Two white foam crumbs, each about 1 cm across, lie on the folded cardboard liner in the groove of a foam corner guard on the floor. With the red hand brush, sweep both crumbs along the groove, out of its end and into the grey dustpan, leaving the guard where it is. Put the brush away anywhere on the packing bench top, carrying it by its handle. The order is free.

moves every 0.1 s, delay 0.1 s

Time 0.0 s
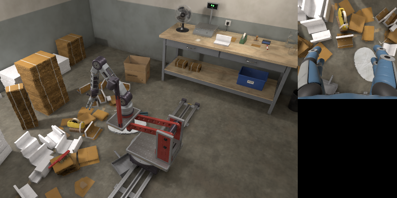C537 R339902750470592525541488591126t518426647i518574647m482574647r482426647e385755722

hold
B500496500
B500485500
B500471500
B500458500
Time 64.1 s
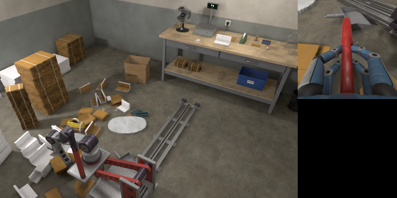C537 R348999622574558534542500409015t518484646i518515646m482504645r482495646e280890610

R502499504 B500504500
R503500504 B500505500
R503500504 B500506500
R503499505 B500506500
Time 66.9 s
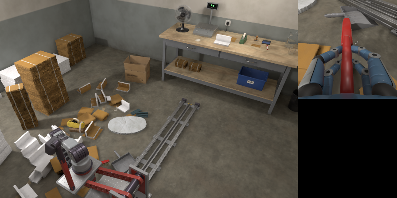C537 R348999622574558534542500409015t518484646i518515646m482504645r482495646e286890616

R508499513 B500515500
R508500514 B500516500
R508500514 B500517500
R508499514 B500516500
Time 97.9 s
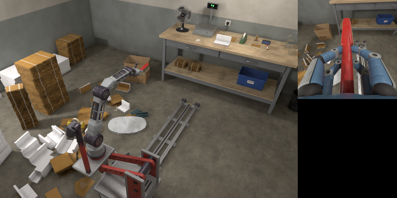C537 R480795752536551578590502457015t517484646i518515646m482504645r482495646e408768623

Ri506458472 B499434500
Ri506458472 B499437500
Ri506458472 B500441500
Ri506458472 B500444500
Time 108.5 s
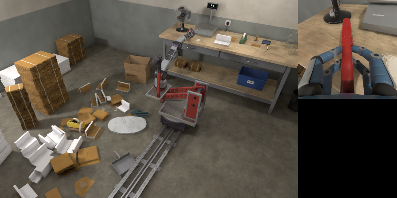C537 R648817999502550586600505494023t517480645i518519646m482508645r482491645e590798918

Rt501488501i500513501m500521501r500481501
Rt501493501i500508501
Rt501498500i500503500r500492500
R500498500t501501500i500499500
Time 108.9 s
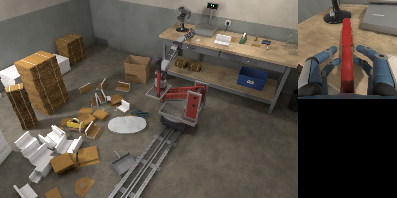C537 R648817999502551586600505494048t518467647i518531647m482528646r482472647e590798918

R500491497t500502500
R500482491t500502500r500499500
R500470484
R500465477t500498500i500503500m500503500r500497500
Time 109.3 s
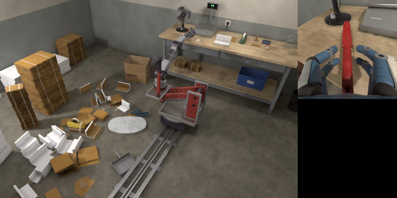C537 R648811999502550586600505494045t518469647i518530647m482530646r482470647e589797916

R500468469
R499473463m500503500r500497500
R499477460t500496500i500504500m500504500r500496500
R499482463t500498500i500503500m500503500r500497500
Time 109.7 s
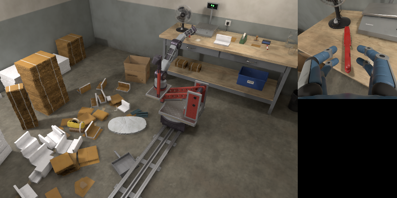C537 R648798999503550587600505494050t518467647i518532646m482533646r482467647e586787907

R499487472t500496500i500504500m500504500r500496500
R499493484t500498500
R500497493
hold
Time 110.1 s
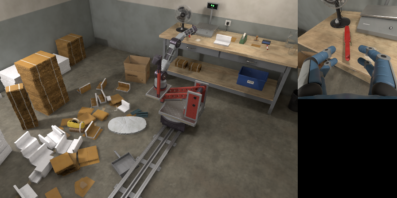C537 R648793999503550586600505494057t518463647i518536646m482536646r482464647e582779897

hold
hold
hold
hold
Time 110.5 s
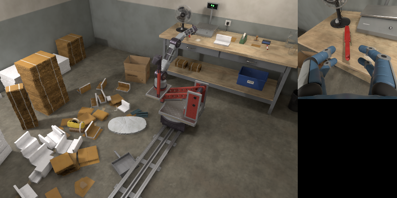C537 R648793999502550586600505494057t518463647i518536646m482537646r482463647e582779897

hold
hold
hold
hold
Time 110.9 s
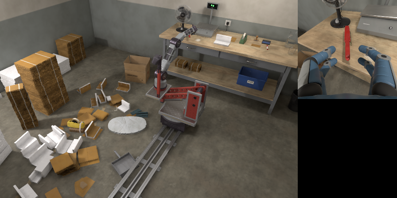C537 R648793999502550586600505494057t518463647i518536646m482537646r482463647e582779897

done
